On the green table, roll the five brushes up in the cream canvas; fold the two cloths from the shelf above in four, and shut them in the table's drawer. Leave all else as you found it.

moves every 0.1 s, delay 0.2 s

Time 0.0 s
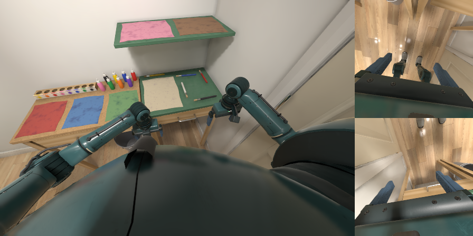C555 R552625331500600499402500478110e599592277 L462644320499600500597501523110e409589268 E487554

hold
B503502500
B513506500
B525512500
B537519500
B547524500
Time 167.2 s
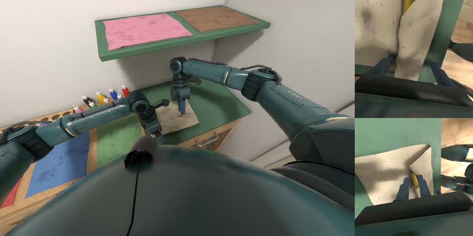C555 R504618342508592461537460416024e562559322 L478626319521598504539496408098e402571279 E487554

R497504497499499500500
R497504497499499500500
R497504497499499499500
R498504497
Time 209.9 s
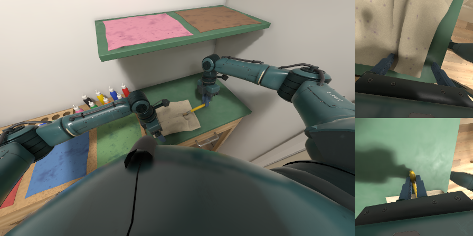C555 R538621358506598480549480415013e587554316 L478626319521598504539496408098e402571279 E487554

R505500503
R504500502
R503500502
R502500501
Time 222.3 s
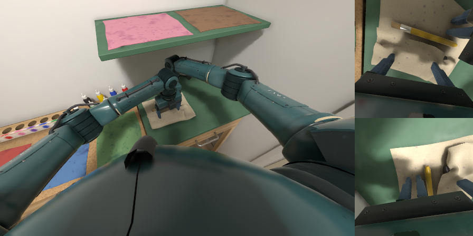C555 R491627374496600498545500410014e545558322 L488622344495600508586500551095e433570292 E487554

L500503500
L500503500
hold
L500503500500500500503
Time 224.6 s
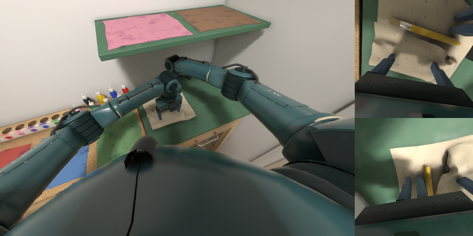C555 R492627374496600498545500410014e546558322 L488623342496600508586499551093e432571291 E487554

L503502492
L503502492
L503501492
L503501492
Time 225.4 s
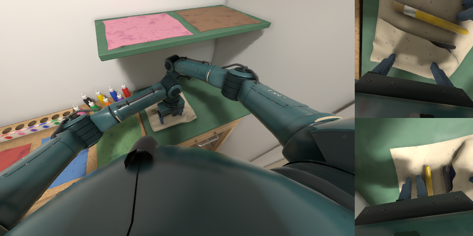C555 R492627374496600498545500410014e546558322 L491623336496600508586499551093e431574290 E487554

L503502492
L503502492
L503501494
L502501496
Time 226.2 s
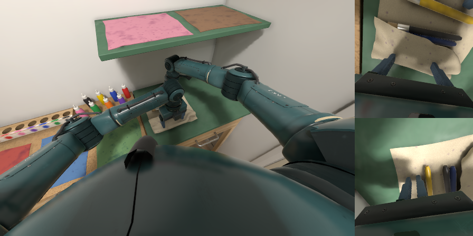C555 R492627374496600498545500410014e546558322 L493623331495600508586500550093e431575289 E487554

L501501499
L501501498
L501501497
L501501497
L501501497
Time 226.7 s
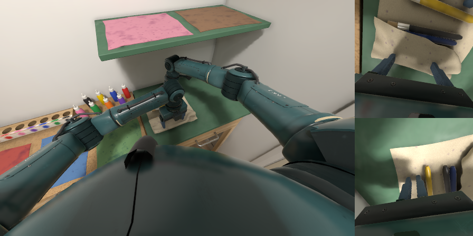C555 R492627374496600498545500410014e546558322 L493623331495600508586500551093e431575289 E487554

L501501497
R499500500 L502501497
R497498499 L502501497
R495496497499500500500 L502501497
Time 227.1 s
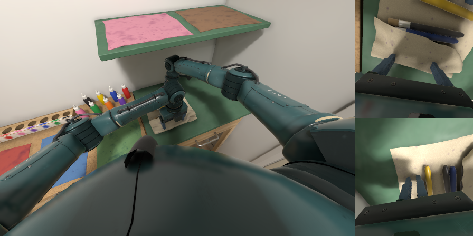C555 R491627374496600498545500410014e546558322 L494624329495600508586500550093e431576288 E487554

R492495495498501499500 L501500496
R490496493498502499500 L501500496
R489498491497502499500 L501501497
R489499491497502499500 L502500497
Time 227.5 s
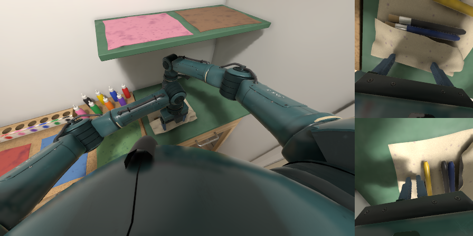C555 R489625372496600496544498410014e544558322 L494624328495600508586500551093e431576288 E487554

R488499491497503498500 L502500497
R488499491497503498500 L502500497
R490501493 L501500497
R494503495498501500500 L501500497
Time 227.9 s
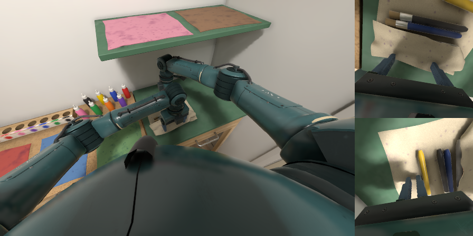C555 R484625368498600492540493409014e539557321 L495624326496600508586500551093e431577288 E487554

R496504497 L501500498
hold
R499501500
hold
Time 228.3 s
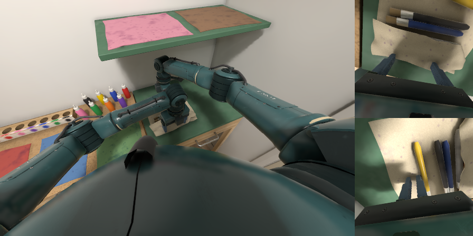C555 R482626367498599490539491408014e535558320 L496624325496600508586500551093e431577287 E487554

hold
R500501499 L500499500
L500498500
hold
R500500500500499500500 L500499500
hold
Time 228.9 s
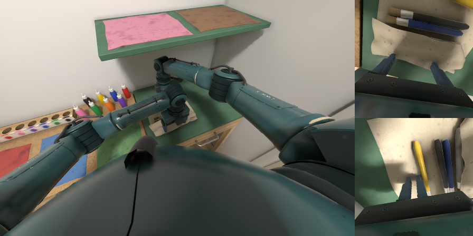C555 R481626366498599490539491408014e535558320 L496623325496600508586500551093e431577288 E487554

hold
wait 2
R500501500501501499500
hold
R501502500500500500506
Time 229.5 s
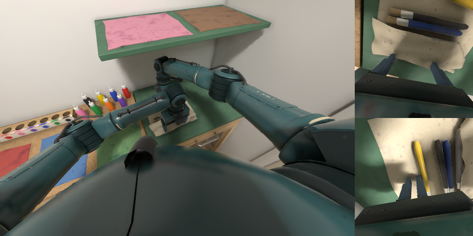C555 R481626366499599490539491409014e535558320 L496623325496600508586500551093e431577288 E487554

R501502499
R502503497500500500511
R502503496501500500500
R502503496501500501507
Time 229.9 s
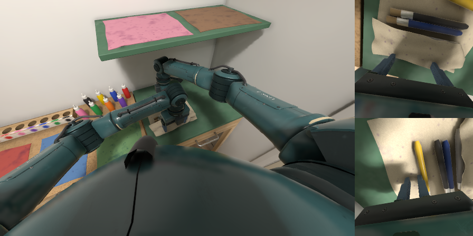C555 R482626366499600490539492408024e536558320 L496623325496600508586500551093e431577288 E487554

R502502496501500501500
R502503496501500500506
R502502496501500500500
R502502496500500500507
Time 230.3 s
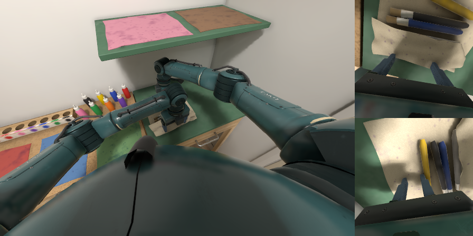C555 R482626365498600493539494408038e541559321 L496623325496600508586500551093e431577288 E487554

R502502496500500501500
R502502496500500501506
R502502496
R502502496500500500507
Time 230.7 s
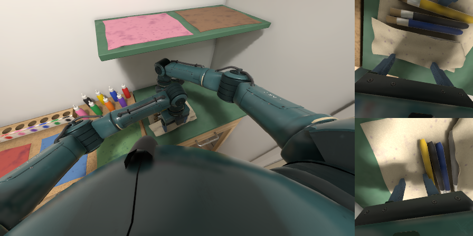C555 R483627363497600494539496408046e543560321 L496623325496600508586500551093e431577288 E487554

R502502496
R502502496500501500506
R502502496
R502502496500500500507
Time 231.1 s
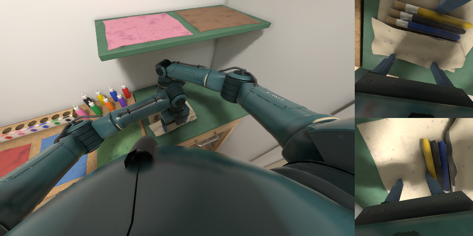C555 R483627362497600495539497408059e546560322 L496623325496600508586500551093e431577288 E487554

R502502496
R502502496500500500506
R503502496
R503503496500500500506
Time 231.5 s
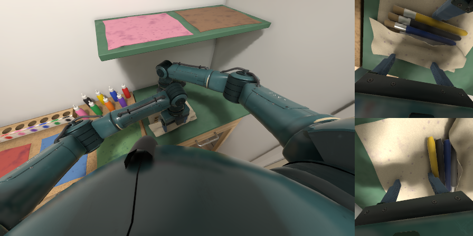C555 R484627361497600496539498408072e548560322 L496623325496600508586500551093e431577288 E487554

R502502496
R502502496
hold
hold
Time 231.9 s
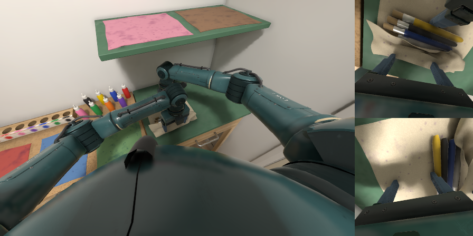C555 R485627359496600497539499408084e550561322 L496623325496600508586500551093e431577288 E487554

hold
hold
R501502499499500499505
R502501497498500499500
R502501497497500499505
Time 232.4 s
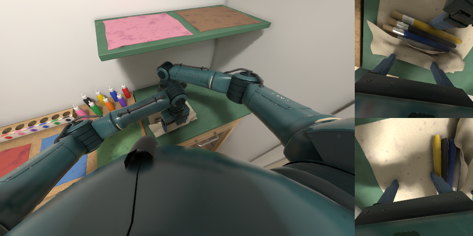C555 R485627359496600497539498408086e551561322 L496623325496600508586500551093e431577288 E487554

R502502497498500500500
R501502497499500500504
R502502497
hold
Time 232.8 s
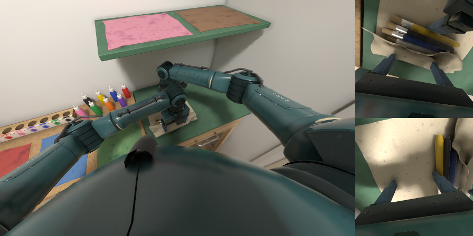C555 R485626358497600495539497408097e551561322 L496623325496600508586500551093e432577288 E487554

R501502498
hold
hold
hold
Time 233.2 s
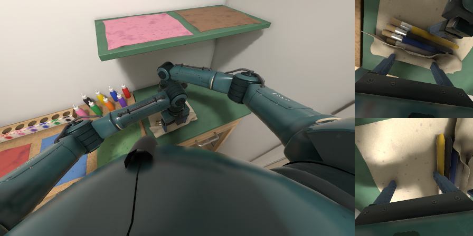C555 R486626357497600495539497408098e552561322 L496623325496600508586500551093e431577288 E487554

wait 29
L500498500500500500497
R500500500499500500497 L500495500
R500498500 L500490500
R500495500499500500494 L500487500500501500496
R500493501 L498486500500502500500
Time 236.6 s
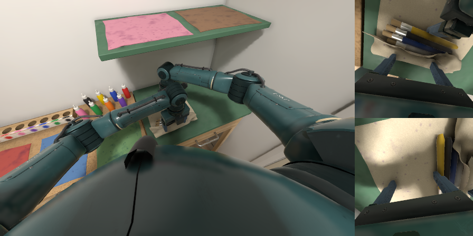C555 R486626357497600495539497408095e552561321 L496622325496600508586500551090e431576288 E487554

R501492501500500500492 L496488499500505500492
R502491501 L492492498499509500500
R503490501500500500491 L490495498499513500491
R504489501 L488498498499515500500
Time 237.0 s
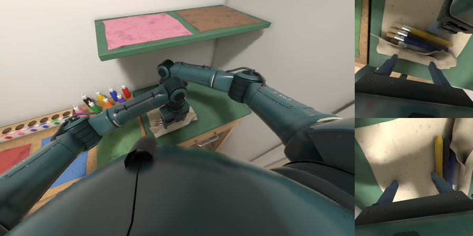C555 R486623357497600494539496408083e552560322 L495616325496600508589499546078e429574289 E487554

R505489501500500500491 L487499497499517500491
R505490501 L486500497499517500500
R506492500500500500493 L486500497499517500492
R507494499 L487499497499517500500e483493498
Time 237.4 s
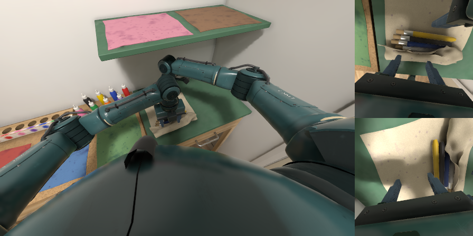C555 R488619357496600495539496408066e555558323 L489615324498600507597500524060e423573288 E487554

R508496497500500501494 L488499497499517500495
R509497496500500502500 L490500499499517500500
R510499496500500502493 L493501499499517500500
R509499496500500502500 L496500500500517499500
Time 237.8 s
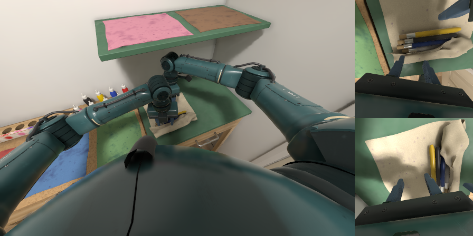C555 R490617357496600495539497408053e558557323 L484615323500600507600500503047e418571287 E487554

R509499496500500502494 L497500501500517499496
R509498495500500502500 L498500502501517500500
R509498494500500502500 L498500502501517500500
R508499493 L498500501501517500500
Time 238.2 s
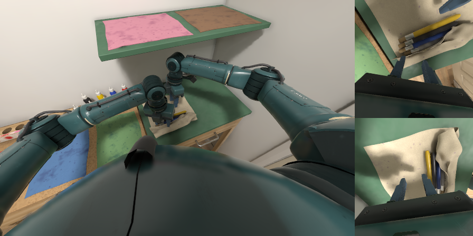C555 R495616355492600495539498408040e566558322 L482615323502600506597499474043e414569287 E487554

R507500491500500501496 L498500501501517499496
R506500489 L499501501500517499500
R506500488 L498501501500517500500
R505500488 L498500502501517500500
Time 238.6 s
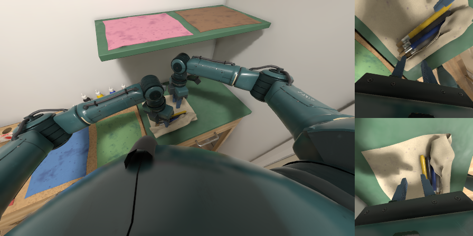C555 R498616352491599495539499408036e570559321 L481615324504600507589499454039e413568287 E487554

R505500488 L498500502501517499496
R505500488 L499500501501517499500
R505500488500500500497 L498500501501517499500
R505500488 L498500501501517500500
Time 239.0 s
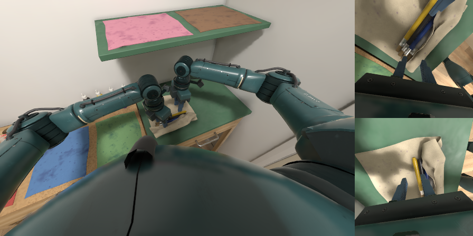C555 R500615346490599495539500408036e575559319 L481615324507600506572499431035e411567287 E487554

R505500488 L498501501501516500496
R505500488e509497498 L499501501500516500500
R505500489 L499500501500515499500e496494501
R503500492 L499499501501512499500
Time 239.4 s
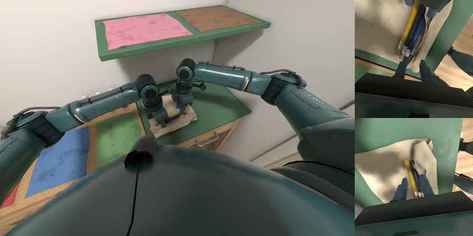C555 R502615342490599496539500408033e578560318 L480616325508600505555500417031e410566287 E487554

R502501495 L499500501501507500500
L500501500500503500500
L500500500
R500500500
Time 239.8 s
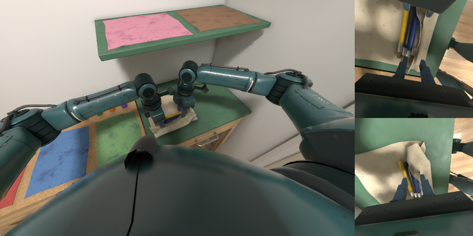C555 R504615339490599496539500408033e580559317 L479615325510599504540500408031e408564287 E487554

L500500500500500500500
hold
R499501499500500499500 L498501499
R498502498 L495501498500500501500
R497502497501500498503 L494501498
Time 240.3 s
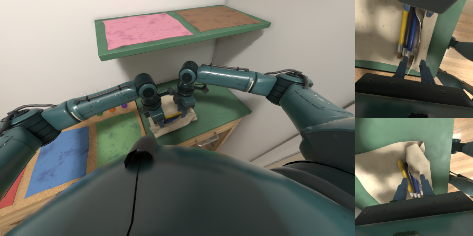C555 R504615338490599495539499408033e581559317 L479615325510599504539500408031e408564287 E487554

R498502497 L495501498499500501500
R498501498501500499500 L495502498
R499502498 L494502498
R498502498500500499500 L494502498500500501500
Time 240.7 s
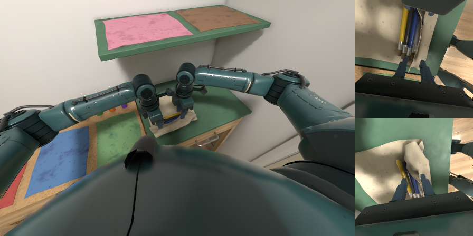C555 R503616337493600497539500408036e579559318 L477616324508600503539500408031e407564286 E487554

R498502498500500499500 L494501498
R498502499501500499500 L495501497
R499502499501500499500 L495502497499500501503
R499502498 L495502498
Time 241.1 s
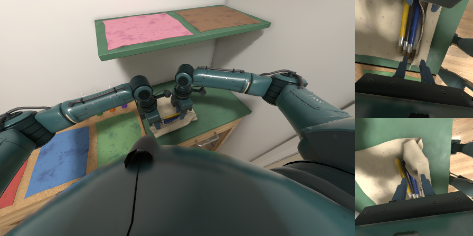C555 R502617336494600497539500408036e578560318 L475617323508600503539500408031e405564285 E487554

L494502499
R500502500 L494502498500500501500
R500502500500500499500 L494502498
L495502498500500501500
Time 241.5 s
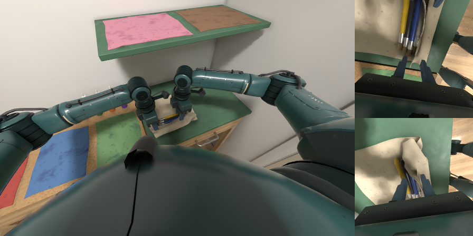C555 R502618336495600498539500408036e577560318 L472617322507600502539500408034e404564284 E487554

R499501500 L495502498
R499502500 L496503498
R500503500 L497505499499500501500
R500503500 L498505499
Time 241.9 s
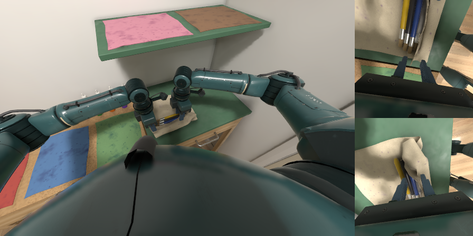C555 R501618336496600498539499408036e577560318 L470618321505600503539500408034e402564283 E487554

R500503500 L499505499
R500503500 L499506500
R500503500 L499506500
R500503500 L500506500
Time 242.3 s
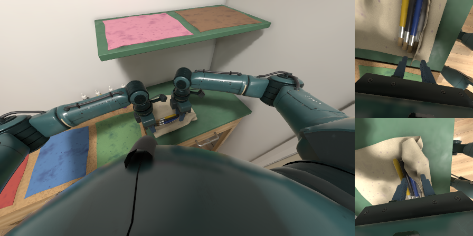C555 R501620336496600498539499408036e577561318 L469620321505600502539500408034e402565283 E487554

R500503500 L500506500
R500503500 L500506500
R500503499 L500506500
R500503499 L500506500
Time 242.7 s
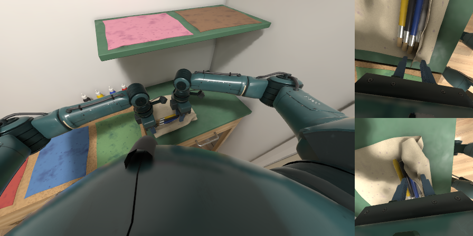C555 R501621336496600498539500408036e577561318 L469623321505600502539500408034e402566282 E487554

R500503500 L500505500
L500503500
R500501500
hold
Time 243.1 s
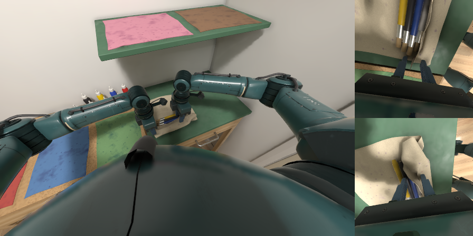C555 R501622336496600498539499408036e577562318 L469625321505600502539500408034e403567282 E487554

hold
R500500500500500500495 L500500500500500500495
R501500498 L500499501
R501500497500500500495 L500499501500500500495
R502500496500500500495 L500498501
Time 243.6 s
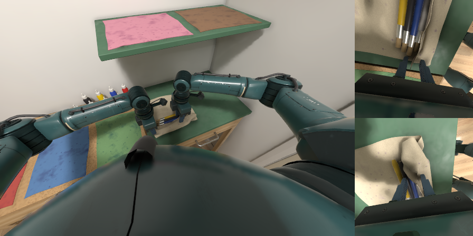C555 R502622336496600498539499408031e577562317 L469625321505600502539500408029e403567282 E487554

R502500496 L500499501500500500495
R502500496500500500495 L500499501
L500500501500500500495
R501500499500500500495
